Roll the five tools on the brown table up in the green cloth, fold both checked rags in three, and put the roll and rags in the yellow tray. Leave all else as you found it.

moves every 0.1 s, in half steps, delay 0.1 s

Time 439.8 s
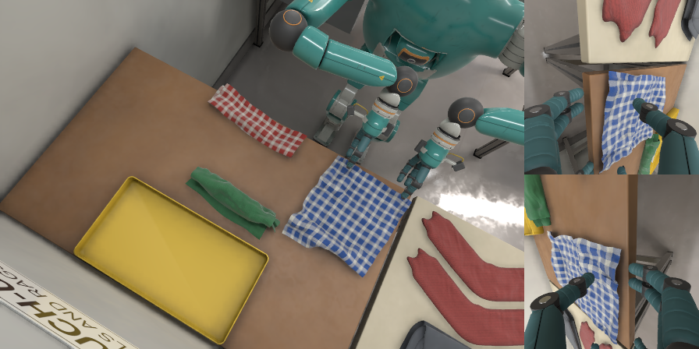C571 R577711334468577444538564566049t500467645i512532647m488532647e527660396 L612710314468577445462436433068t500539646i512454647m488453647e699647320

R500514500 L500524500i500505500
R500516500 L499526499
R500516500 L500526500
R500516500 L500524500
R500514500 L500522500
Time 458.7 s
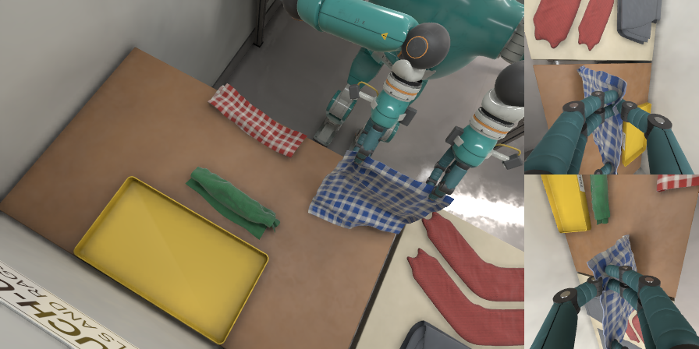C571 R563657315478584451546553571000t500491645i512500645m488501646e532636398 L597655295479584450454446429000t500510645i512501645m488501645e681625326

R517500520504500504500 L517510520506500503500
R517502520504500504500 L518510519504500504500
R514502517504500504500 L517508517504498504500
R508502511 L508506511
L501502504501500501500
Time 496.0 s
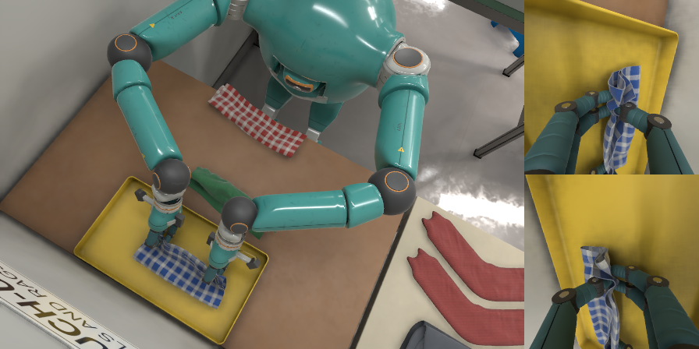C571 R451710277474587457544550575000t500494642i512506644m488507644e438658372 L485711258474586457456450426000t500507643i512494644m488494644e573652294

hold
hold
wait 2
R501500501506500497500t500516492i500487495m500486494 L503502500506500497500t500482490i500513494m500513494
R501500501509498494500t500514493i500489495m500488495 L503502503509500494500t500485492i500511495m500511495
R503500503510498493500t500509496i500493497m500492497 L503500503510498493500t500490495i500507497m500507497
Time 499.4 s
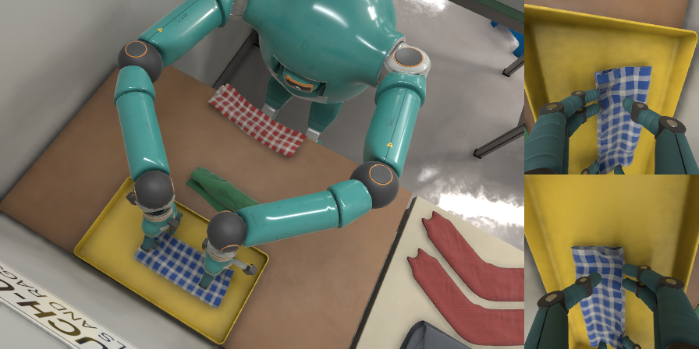C571 R452707279486596476548527583025t500479644i512521645m488521646e444656366 L486708260486596476451472417028t500522644i512477646m488477646e565652297

R494492489491500503500t500501502i500498501m500498501 L494490489491500506500t500498502i500503501m500503501
R493492490491500503500t500503499i500497499m500497499 L493492490493500504500t500496500i500504500m500504500
R493498490493500504500t500512496i500490497m500490497 L493498490493500504500t500498500i500502500m500502500
R492504489494500506500t500504500i500496500m500496500 L492502489493500504500t500493497i500506498m500506498
R493506487494500503500 L493506487494500503500t500497500i500503500m500503500
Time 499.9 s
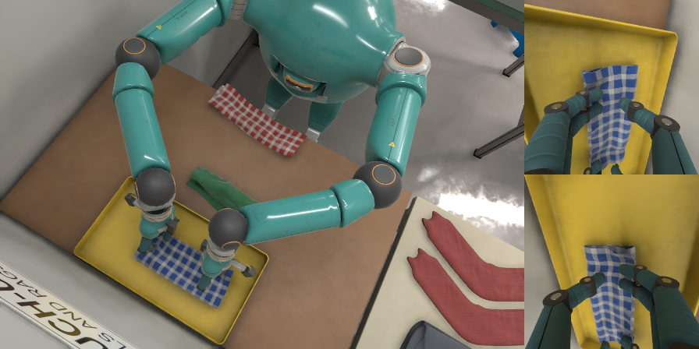C571 R450706276482593469547535581013t500485643i512516645m488515645e443655367 L484706256482593469453464420021t500519645i512481647m488481647e566651297

R493506487494500503500t500499501i500501501m500501501 L493506487494500503500t500496499i500503499m500503499e496498501
R493506487493500504500t500509497i500493498m500492498 L493506487493500504500t500490497i500508498m500508498
R493506487493500504500t500502501i500497501m500497501 L493504487493500504500t500498501i500504501m500504501
R492506489494500503500m500498501 L493506487494500503500
R494506489494500503500t500501500i500498500m500498500 L492506489494500503500t500501501i500500501m500500501
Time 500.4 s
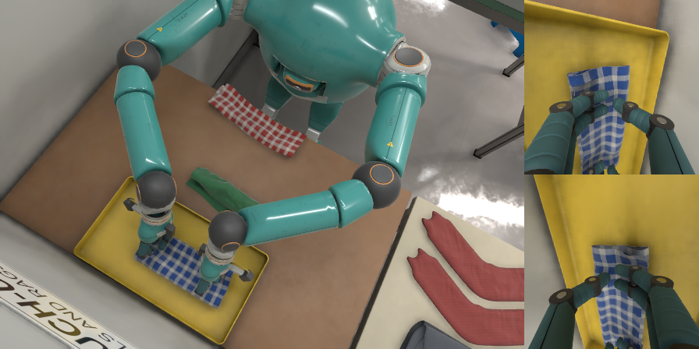C571 R448707272479591464546542578006t500489644i512512646m488511646e444656366 L482708253479591464454458422006t500511644i512488646m488488646e566651297

R496508493t500499500i500499500m500501500 L496508493t500492497i500506498m500506498
R499508496t500499500 L499508496t500501501i500501500m500501500
R499508499t500498501 L499510499m500499500
R499510499 L499510499t500505502m500497501
R499510499 L500510500
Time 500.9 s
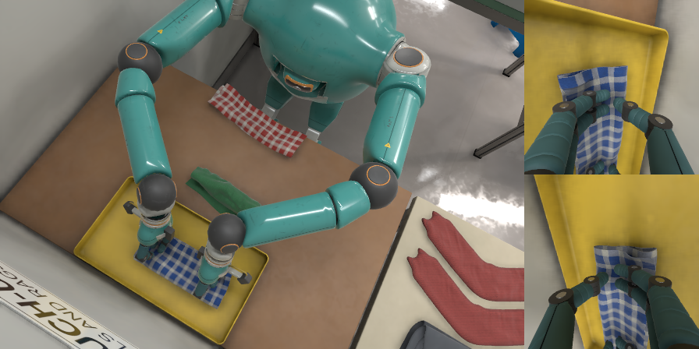C571 R447709271478590462546544578008t500487645i512512646m488512646e444657366 L481710251478590462454456423006t500512645i512489646m488489646e565653297

R500508500 L500510500i500499500
R500504500
R500502500
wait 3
R500502500 L499502499
R500504500 L499506499
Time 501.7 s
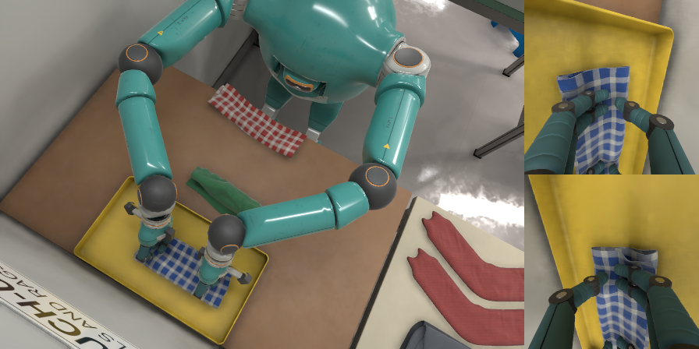C571 R447711271478590462546544578008t500487645i512512646m488512646e444658366 L481712251478590462454456423008t500513645i512488646m488488646e565654297

L500506500
hold
Ri500501500 L500502500
hold
Ri500501501 L500502500
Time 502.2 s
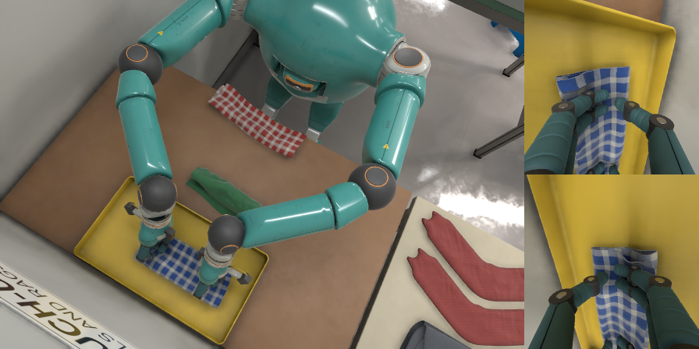C571 R447711271478590462546544578008t500487645i512511646m488512646e444659366 L481713251478590462454456423008t500513645i512488646m488488646e565654297

R499500499 L500502500
R497500494i500502501m500500501 L497502494
R494500489 L494502489
R492502486 L492502489
R492502486 L493504487
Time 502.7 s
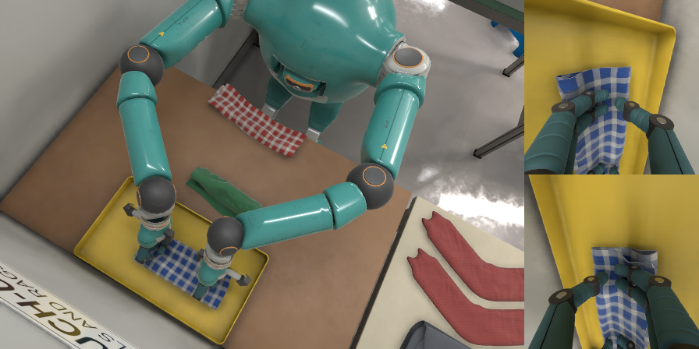C571 R447711269478590462546543578008t500487645i512512647m488512647e445659365 L481713250478590462454456423008t500513645i512488646m488488646e564655297

R492500486 L492504489
R492500486 L492504489
R492502486 L493502487
R493502487m500501499 L493502487m500499501
R493502487 L493502487i500499501
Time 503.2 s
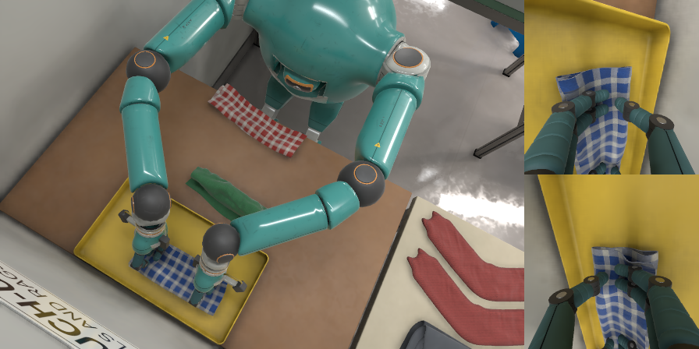C571 R444711266478590462546543578008t500487645i512512647m488512647e449660362 L479713247478590462454456423007t500513645i512489646m488489646e560656299

R492502486 L493502487
R492500486 L492502489m500498501
R490500487 L492502489
Ri500501501 L494502491i500498501
Rm500499500
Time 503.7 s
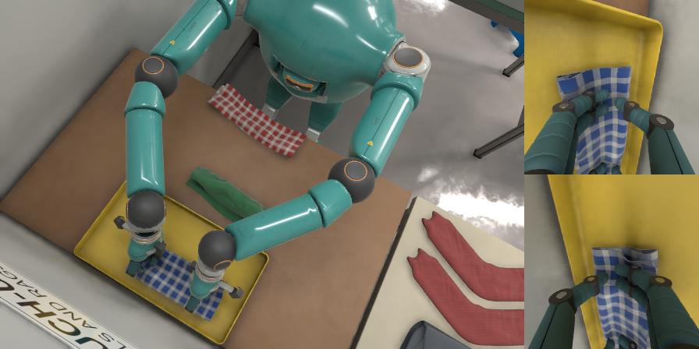C571 R442711262478590462546544578009t500487645i512512647m488513646e453660359 L477713244478590462454456423007t500513645i512489647m488489647e556657301

Lm500498501
R500502497
Li500498500
Lm500498500
R500500500 Lm500497500
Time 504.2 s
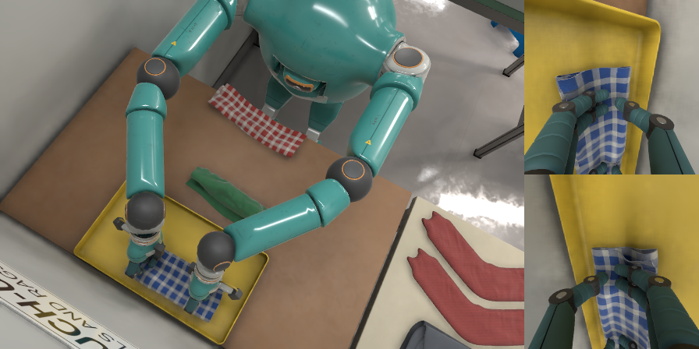C571 R442711262478590462546544578008t500487645i512512647m488512646e454660359 L477713243478590462454456423007t500513645i512488647m488488647e555658302

R501494501 L500494500
R501484504 L501484501
R503466509 L504466504m500499501
R505452514499500501500t500496500i500504499m500505500 L506450509500500503500t500505500i500496500m500496500
R512448527497500503500t500487500i500512499m500513500 L510444524499500504500t500513500i500488500m500489500
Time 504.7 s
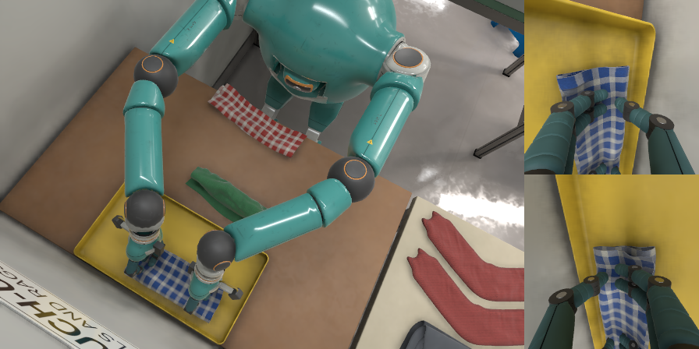C571 R443707263478590462546544578009t500487645i512513647m488512646e452658360 L477710244478590462454456423009t500513645i512487647m488486647e556656301

R519448543496500504500t500485500i500515499m500516500 L515446538496500504500t500515500i500486500m500486500
R521452553493500504500i500512500 L521450550494500503500m500489500
R522456557493500504500 L522454557493500504500
R523460558493500504500e458470546 L522458560493500504500
R526462558493500504500t500498500i500502500m500502500e464468546 L523464561493500504500t500502500i500498500m500498500
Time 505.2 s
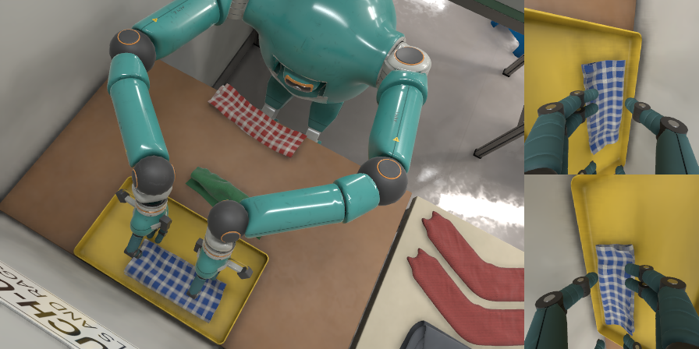C571 R447694274475587458544549575038t500472645i512527646m488527646e440651370 L481695254475587458456451425038t500528645i512473647m488473647e568646297

R526476561493500504500 L525476563494500503500
R529490564496500504500 L529488564494500503500
R532498564497500503500 L529498567494500503500
R533506565497500503500 L533506568497500503500
R533510568494500503500 L532510570497500503500e527486499
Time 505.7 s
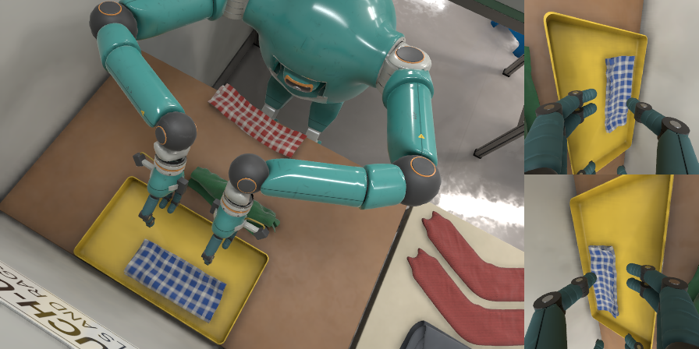C571 R455688291472583452542555572042t500470645i512529647m488529646e431646382 L488689271472583452458444428042t500530645i512471647m488471647e579639296

R533510568494500503500 L532512570496500501500
R533510568497500503500 L532512570494500503500
R532510564497500503500 L532512567
R529510558497500503500e491490520 L530510560497500503500
R525508551499500501500 L525508551496500501500
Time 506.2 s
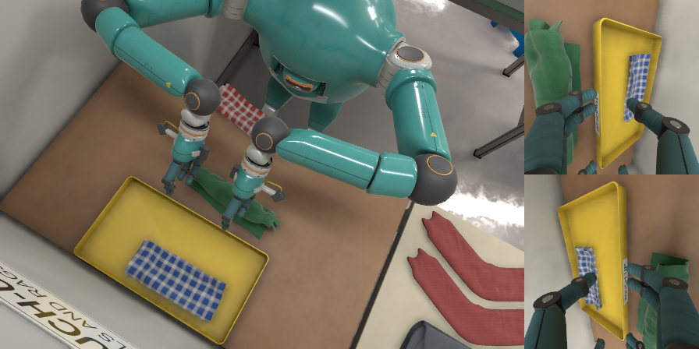C571 R464691309470580448540560569042t500470645i512529647m488529646e426646390 L497692291469580449460440431042t500530645i512471647m488471647e585637296

R518504536499500501500 L518506538
R510504521 L510504524500500500500
R506502509500500500500
R503500503 L500500503
L500500500
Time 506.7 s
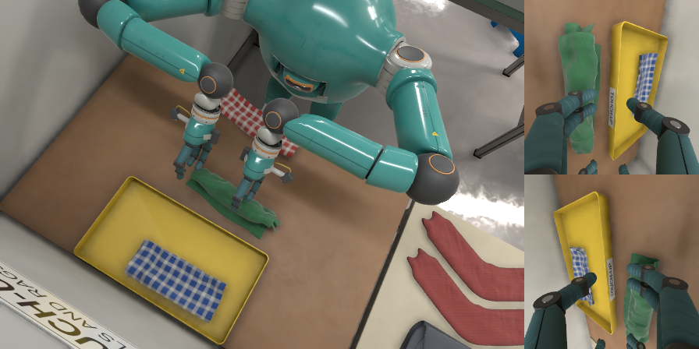C571 R468692318469579447540562568042t500470645i512529647m488529646e425644392 L501693299468579447460438432042t500530645i512471647m488471647e585636296

hold
B499500500
B493501500
R500500500 B482503500
B470504500
B458505500
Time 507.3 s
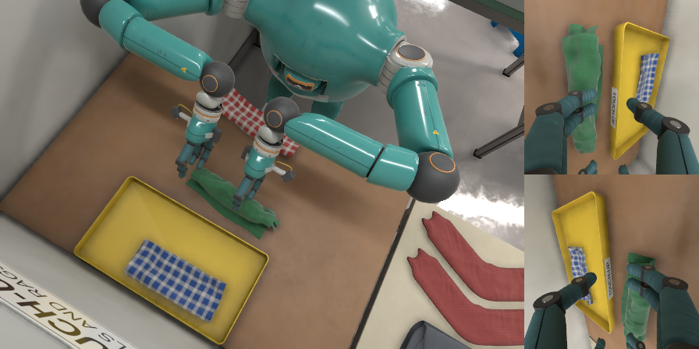C571 R469693320469579447540561568042t500470645i512529647m488529646e427644395 L502694301469579447460439432042t500530645i512471647m488471647e587637298

B449506501
B442508501
B439508500
B436508500
B438508500
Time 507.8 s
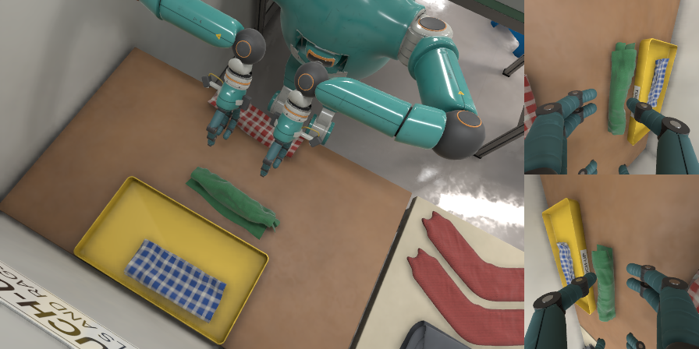C571 R487692342469579447540562568042t500470645i512529647m488529646e444644417 L520693324469579447460439432042t500530645i512471647m488471647e604636321

B441508501
B448507501
B457505500
B468504500
B480502500
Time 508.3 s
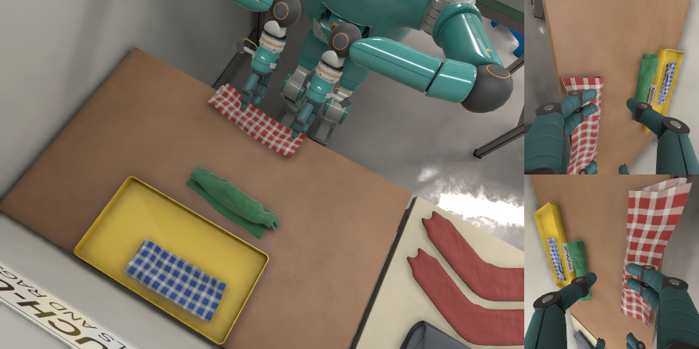C571 R506692367469579447539562568042t500470645i512529647m488529646e462644441 L538693349468579447460438432042t500530645i512471647m488471647e622636345

hold
hold
hold
hold
hold
